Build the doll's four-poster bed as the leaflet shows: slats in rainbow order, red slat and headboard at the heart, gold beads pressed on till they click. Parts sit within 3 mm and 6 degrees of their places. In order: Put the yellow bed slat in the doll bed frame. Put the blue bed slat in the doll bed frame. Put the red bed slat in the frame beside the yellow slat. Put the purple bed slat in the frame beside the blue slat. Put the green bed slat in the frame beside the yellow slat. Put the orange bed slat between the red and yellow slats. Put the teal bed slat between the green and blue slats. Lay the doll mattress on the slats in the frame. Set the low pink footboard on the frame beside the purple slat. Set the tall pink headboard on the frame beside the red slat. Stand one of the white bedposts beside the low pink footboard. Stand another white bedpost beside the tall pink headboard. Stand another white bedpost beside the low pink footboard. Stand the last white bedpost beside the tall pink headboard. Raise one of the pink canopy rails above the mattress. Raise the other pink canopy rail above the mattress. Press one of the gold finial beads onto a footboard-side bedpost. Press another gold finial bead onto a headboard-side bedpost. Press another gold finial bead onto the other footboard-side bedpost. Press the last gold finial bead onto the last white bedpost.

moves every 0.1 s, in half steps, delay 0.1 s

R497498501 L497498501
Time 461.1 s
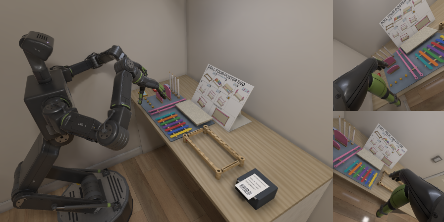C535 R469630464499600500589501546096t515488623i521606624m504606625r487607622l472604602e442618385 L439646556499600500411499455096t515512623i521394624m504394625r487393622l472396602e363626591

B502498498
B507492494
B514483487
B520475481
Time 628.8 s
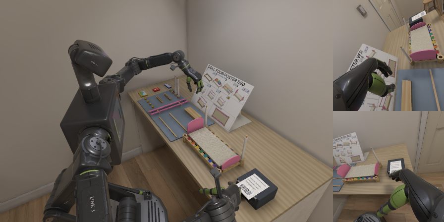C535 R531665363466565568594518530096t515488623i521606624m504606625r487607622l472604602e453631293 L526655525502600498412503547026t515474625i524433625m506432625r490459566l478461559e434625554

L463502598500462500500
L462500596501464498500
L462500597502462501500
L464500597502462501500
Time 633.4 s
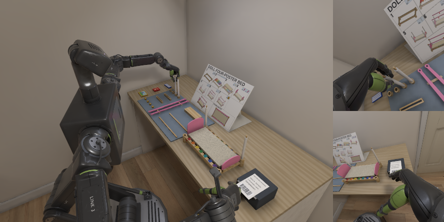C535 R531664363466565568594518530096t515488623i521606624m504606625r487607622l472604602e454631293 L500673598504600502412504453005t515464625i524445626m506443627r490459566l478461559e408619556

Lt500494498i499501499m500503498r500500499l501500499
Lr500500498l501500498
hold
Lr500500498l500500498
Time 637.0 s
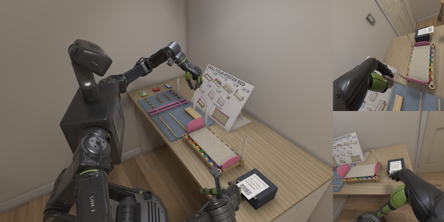C535 R531665363466565568594518530096t515488623i521606624m504606625r487607622l472604602e454630293 L524634489504600499406504535004t515463625i524445625m506443626r490460563l479461557e453624547

L521514398498522499500
L521514398501522498500
L520512399501522498500
L520512399498524499500
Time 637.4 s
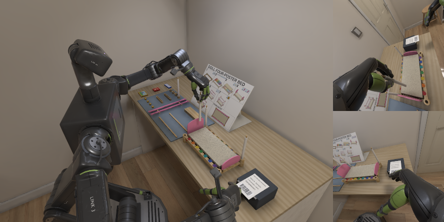C535 R531665363466565568594518530096t515488623i521606624m504606625r487607622l472604602e453630293 L529637466504600499414504551004t515463625i524445625m506443626r490460563l479461557e469626536

L521514398498524499500
L521514398498522499500e555498432
L520512399501522498500
L520512399501524498500
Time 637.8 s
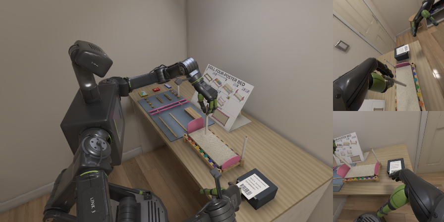C535 R531665363466565568594518530096t515488623i521606624m504606625r487607622l472604602e453631293 L534641443503600497424504565004t515463625i524445625m506443626r490460563l479461557e482627522

L521510398498524499500
L521514402498522499500
L518514412499526497500
L514516423499526497500
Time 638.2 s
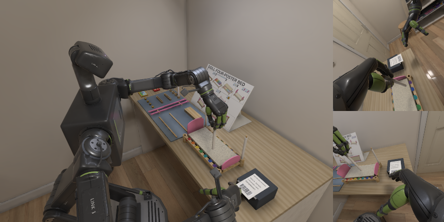C535 R531665363466565568594518530096t515488623i521606624m504606625r487607622l472604602e453631293 L539644421502600497437504578004t515463625i524445625m506443626r490460563l479461557e491627504

L512536436498516499500
L510554447
L507558470
L501546489
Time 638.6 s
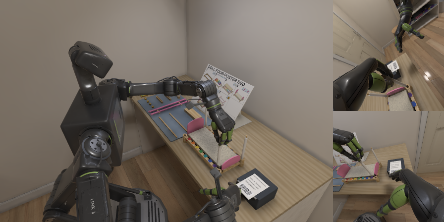C535 R531665363466565568594518530096t515488623i521606624m504606625r487607622l472604602e453631293 L542653407502600496446504584004t515463625i524445625m506443626r490460563l479461557e494631491

L498528499
hold
L496498503
hold
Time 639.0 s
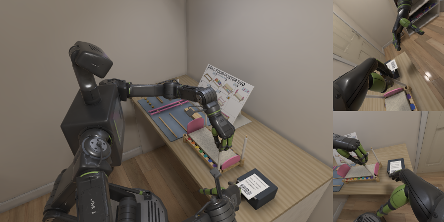C535 R531665363466565568594518530096t515488623i521606624m504606625r487607622l472604602e453631293 L543658406502600496445505584004t515463625i524445625m506443626r490460563l479461557e494635490

hold
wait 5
L497496505
hold
hold
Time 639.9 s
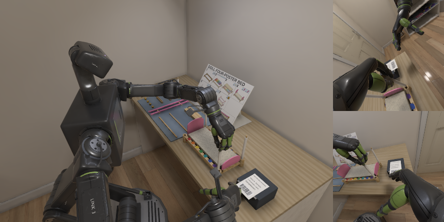C535 R531665363466565568594518530096t515488623i521606624m504606625r487607622l472604602e453631293 L543658406502600496445505584004t515463625i524445625m506443626r490460563l479461557e494635491

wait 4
L500506504501502498500
L502514508
L502512508
L500506504
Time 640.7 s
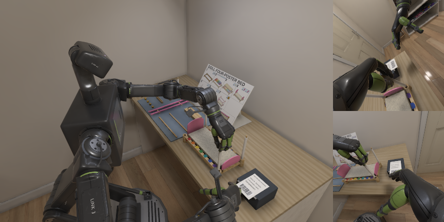C535 R531665363466565568594518530096t515488623i521606624m504606625r487607622l472604602e453631293 L543660407503600497446504584004t515463625i524445625m506443626r490460563l479461557e493636491

L497502501
hold
hold
hold
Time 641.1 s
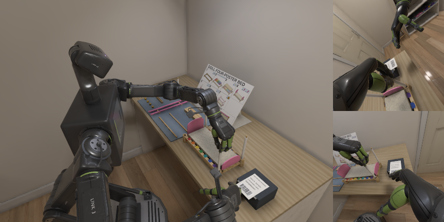C535 R531665363466565568594518530096t515488623i521606624m504606625r487607622l472604602e453631293 L543661407503600497446505584004t515463625i524445625m506443626r490460563l479461557e493636492

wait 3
L499500502
L499504502
L497508501
L497510501
L499510502500498500500
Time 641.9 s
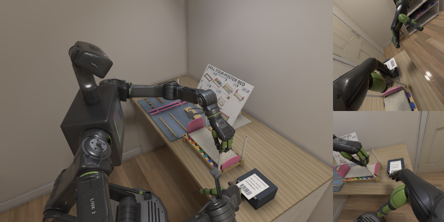C535 R531665363466565568594518530096t515488623i521606624m504606625r487607622l472604602e453631293 L543662407503600497446505584004t515463625i524445625m506443626r490460563l479461557e493637491

L498510504
L496506503500500500500
hold
hold
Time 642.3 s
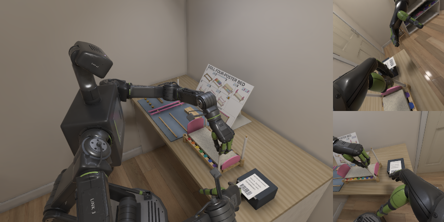C535 R531665363466565568594518530096t515488623i521606624m504606625r487607622l472604602e453631293 L543665407503600497446504584004t515463625i524445625m506443626r490460563l479461557e493638492

L499506502
L499514502
L497518501
L497516501t500497499m500502499
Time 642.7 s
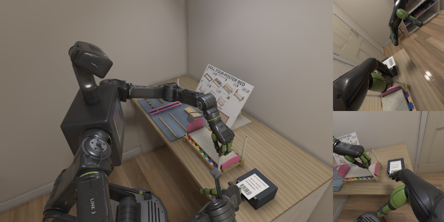C535 R531665363466565568594518530096t515488623i521606624m504606625r487607622l472604602e453631293 L543667407503600497446504584004t515463625i524445625m506443626r490460563l479461557e493639492

Lt500499500i500501500m500501500
L498500504t500501500i500499500m500499500
Lt500503500i500496500m500497500
Lt500505500i500494500m500495500
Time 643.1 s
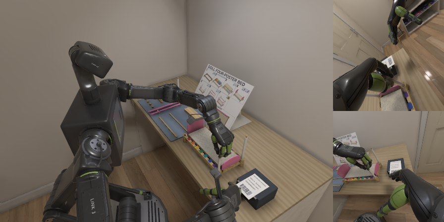C535 R531665363466565568594518530096t515488623i521606624m504606625r487607622l472604602e453631293 L543669407503600497446504584006t515464625i524444625m506442626r490460563l479461557e492641492

L497498501t500511499i500488500m500489499r500500501l500500501
Lt500508500i500491500m500492500r500500502l500500502
hold
Lt500501500i500499500m500499500r500500502l500500502
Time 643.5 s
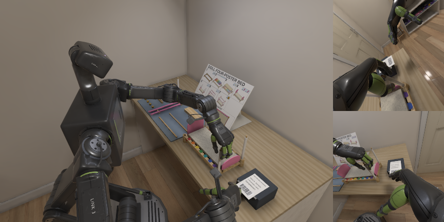C535 R531665363466565568594518530096t515488623i521606624m504606625r487607622l472604602e453631293 L543669407503600497446504584025t515473624i524433625m506433626r490460564l479461558e492641492

hold
hold
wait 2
L499474502
L498448504
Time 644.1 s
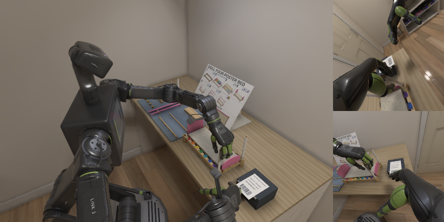C535 R531665363466565568594518530096t515488623i521606624m504606625r487607622l472604602e453631293 L543669407503600497446504584026t515473624i524433625m506432625r490460566l478461559e492641492

L494430511500498500500
L492428523500494500500
L487452559500486500500
L480484593499480502500e477498581
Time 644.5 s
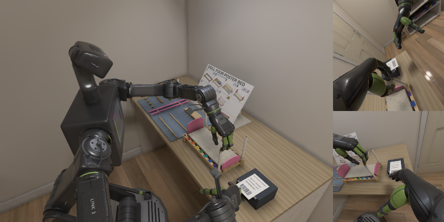C535 R531665363466565568594518530096t515488623i521606624m504606625r487607622l472604602e453631293 L543656409503600497444504583026t515474624i524433625m506432625r490460566l478461559e493634493

L477500610499476502500
L475502611500474500500
L475500607500474500500
L476500605499476502500
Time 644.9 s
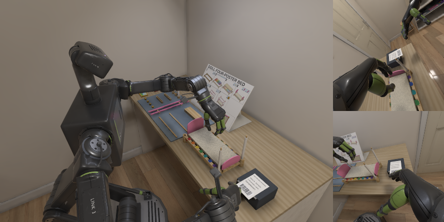C535 R531665363466565568594518530096t515488623i521606624m504606625r487607622l472604602e453632293 L538654432504600497430505572026t515474624i524433625m506432625r490460566l478461559e486635512

L476500608499476502500
L476500609502474501500
L476500609502474501500
L476500608499476502500e430492567
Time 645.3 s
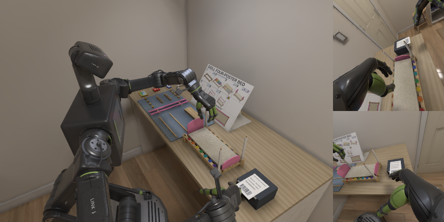C535 R531665363466565568594518530096t515488623i521606624m504606625r487607622l472604602e453632293 L533655455504600498418505557026t515474624i524433625m506432625r490460566l478461559e474637529

L476502608499476502500
L476500609500476500500
L475500607500476500500
L476500608502474501500
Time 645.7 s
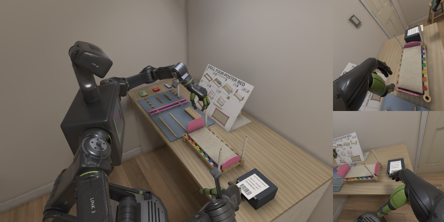C535 R531665363466565568594518530096t515488623i521606624m504606625r487607622l472604602e453631293 L528655479504600498409505540026t515474624i524433625m506432625r490460566l478461559e458635543

L476500608502474501500
L476500608500476500500
L474502608499476502500
L474500608499474502500
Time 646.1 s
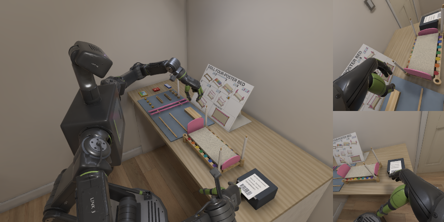C535 R531665363466565568594518530096t515488623i521606624m504606625r487607622l472604602e453631293 L523656502504600499402504522026t515474624i524433625m506432625r490460566l478461559e440632552

L475500607500474500500
L475500607502476501500
L476500608502476501500
L476500608500474500500
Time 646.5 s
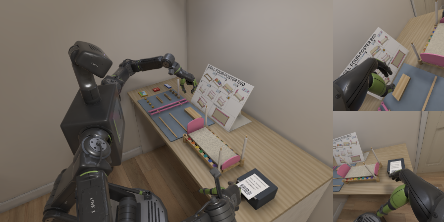C535 R531665363466565568594518530096t515488623i521606624m504606625r487607622l472604602e454632293 L518656526504600500400504503026t515474624i524433625m506432625r490460566l478461559e424627556

L475500607500474500500
L476500605500476500500
L476502605502476501500
L475502607502474501500
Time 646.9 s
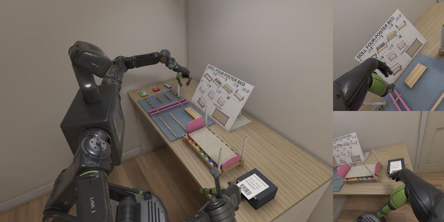C535 R531664363466565568594518530096t515488623i521606624m504606625r487607622l472604602e454632293 L513656550504600500401504483026t515474624i524433625m506432625r490460566l478461559e414622556

L475500607502474501500
L477500606500476500500
L477500603500476500500
L477502594502476501500
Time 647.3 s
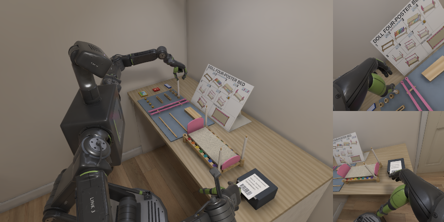C535 R531664363466565568594518530096t515488623i521606624m504606625r487607622l472604602e454631293 L508657574503600501406503465026t515474624i524433625m506432625r490460566l478461559e410619556

L484510568503484499500
L492516536503492499500
L497510514502496501500
hold
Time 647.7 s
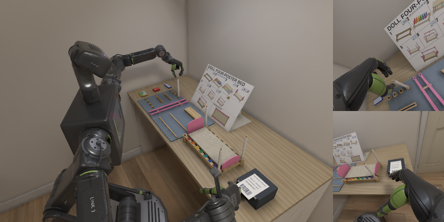C535 R531664363466565568594518530096t515488623i521606624m504606625r487607622l472604602e454631293 L505659589503600501411503454026t515474624i524433625m506432625r490460566l478461559e410619556

hold
hold
hold
L498498499
hold
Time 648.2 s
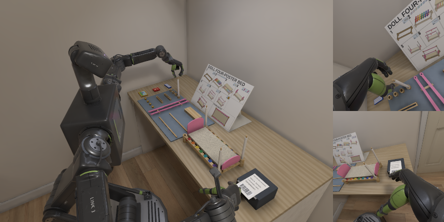C535 R531664363466565568594518530096t515488623i521606624m504606625r487607622l472604602e454631293 L505659590503600502412503453026t515474624i524433625m506432625r490460566l478461559e410620556

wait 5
L500498496
hold
hold
hold
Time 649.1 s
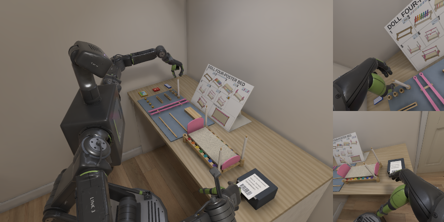C535 R531664363466565568594518530096t515488623i521606624m504606625r487607622l472604602e454632293 L505660589503600502412503453026t515474624i524433625m506432625r490460566l478461559e410620556

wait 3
L499514497
L499532497
L499542497
L498544499501500498500
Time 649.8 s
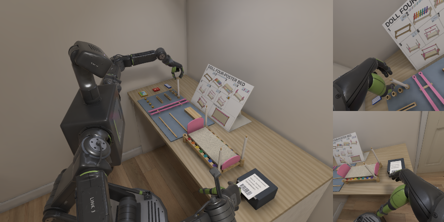C535 R531664363466565568594518530096t515488623i521606624m504606625r487607622l472604602e454632293 L505664589503600502412503453026t515474624i524433625m506432625r490460566l478461559e410619556

L498540499
L499532497
L499518497
hold
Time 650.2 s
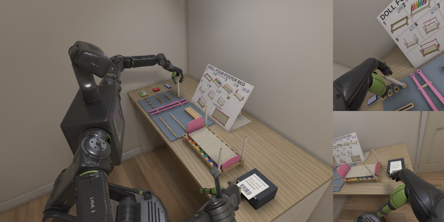C535 R531664363466565568594518530096t515488623i521606624m504606625r487607622l472604602e454632293 L505673589503600502412504453026t515474624i524433625m506432625r490460566l478461559e410620556

hold
Lt500495500i500505500m500505500
hold
Lt500495500i500505500m500505500
Lt500496500i500505500m500505500
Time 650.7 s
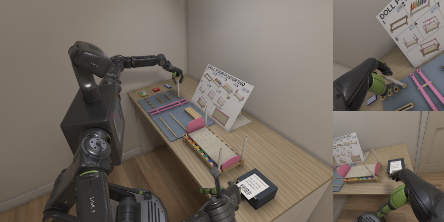C535 R531664363466565568594518530096t515488623i521606624m504606625r487607622l472604602e454632293 L505673589503600502412504453019t515470624i524436625m506436626r490460566l478461559e410620556

Lt500496500i500505500m500505500
Lt500496500i500505500m500505500
Lt500496500i500506500m500506500
Lt500495500i500506500m500505500
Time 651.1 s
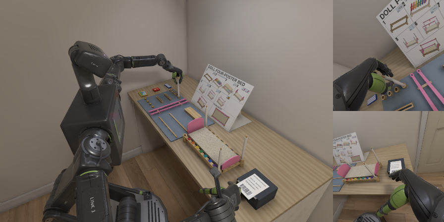C535 R531664363466565568594518530096t515488623i521606624m504606625r487607622l472604602e454632293 L505673589503600502412504453009t515466624i524442626m506442626r490460566l478461559e410620556

Lt499500500i500506500m500501500
Lt500496498i499501499m500502498
Lt500496498r500500498l501500498
hold
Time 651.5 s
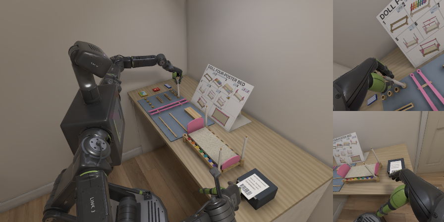C535 R531664363466565568594518530096t515488623i521606624m504606625r487607622l472604602e454632293 L505673589503600502412504453005t515465625i524447626m506444626r490460566l478461559e410620556

Lr500500498
hold
hold
L501474498
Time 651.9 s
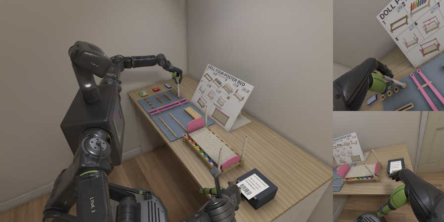C535 R531664363466565568594518530096t515488623i521606624m504606625r487607622l472604602e454632293 L505673589503600502412504453005t515464624i523445625m506443625r490460564l479461558e410620556

L500452496
L499448477500508500500
L499458454498516499500
L502472428498526499500e486496501
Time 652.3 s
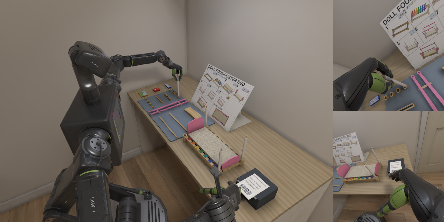C535 R531664363466565568594518530096t515488623i521606624m504606625r487607622l472604602e454632293 L505667588504600502411504454005t515464624i523445625m506443625r490460563l479461558e409619556

L503484409500534500500
L504492400500536500500
L505496398500536500500
L504492400500536500500
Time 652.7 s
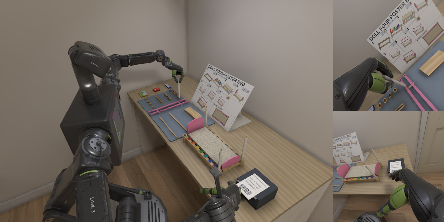C535 R531664363466565568594518530096t515488623i521606624m504606625r487607622l472604602e454631293 L506662569504600501403504477005t515464624i523445625m506444625r490460563l479461558e405617555

L504492400497536501500
L504492400497536501500
L504494400500536500500
L505492401500536500500
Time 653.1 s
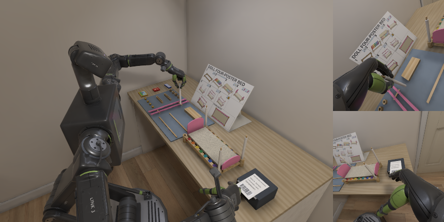C535 R531664363466565568594518530096t515488623i521606624m504606625r487607622l472604602e454631293 L506661546504600500400504504005t515464624i523445625m506444625r490460563l479461558e406617555

L506492399498536499500
L504494400498536499500
L504494400500536500500
L503494402499536502500
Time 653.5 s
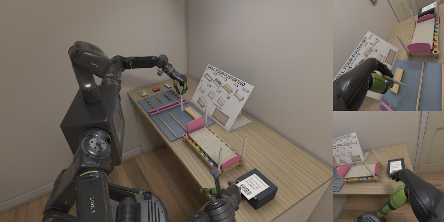C535 R531664363466565568594518530096t515488623i521606624m504606625r487607622l472604602e454631293 L507660524504600499405504532005t515464624i523445625m506444625r490460563l479461558e412621556

L503492402499536502500
L505492401498536499500
L504492400498536499500e568524491
L504492400500536500500
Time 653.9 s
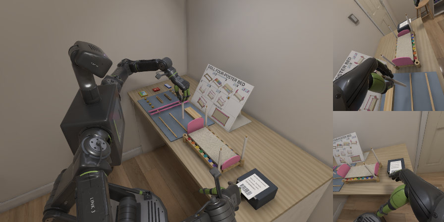C535 R531664363466565568594518530096t515488623i521606624m504606625r487607622l472604602e454631293 L508659505503600498416504554005t515464624i523445625m506444625r490460563l479461558e425628555

L503494402500536500500
L502496403500534500500
L503496413500532500500
L501504439498522499500
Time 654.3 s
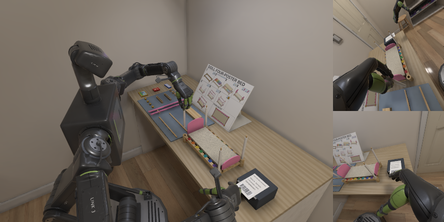C535 R531665363466565568594518530096t515488623i521606624m504606625r487607622l472604602e454631293 L509658480502600497436504577005t515464624i523445625m506444625r490460563l479461558e443633551

L499512468498512499500
L498510487
hold
hold
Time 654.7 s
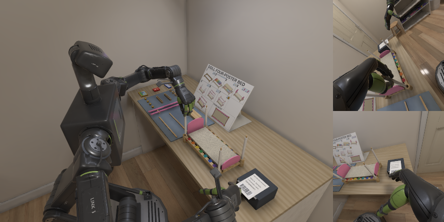C535 R531665363466565568594518530096t515488623i521606624m504606625r487607622l472604602e453631293 L510659471502600497445504584005t515464624i523445625m506444625r490460563l479461558e450636547

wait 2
L497498501
L496498503
hold
L496498503
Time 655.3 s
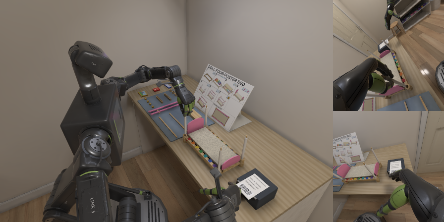C535 R531665363466565568594518530096t515488623i521606624m504606625r487607622l472604602e454631293 L510660471502600497445504583005t515464624i523445625m506444625r490460563l479461558e450636547

hold
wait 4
L494500499
L491504495497502501500
L493506496
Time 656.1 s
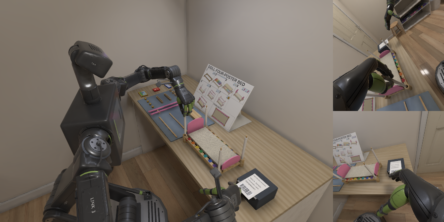C535 R531665363466565568594518530096t515488623i521606624m504606625r487607622l472604602e454631293 L509660471502600496445504584005t515464624i523445625m506444625r490460563l479461558e450636547

L497506501
hold
hold
hold
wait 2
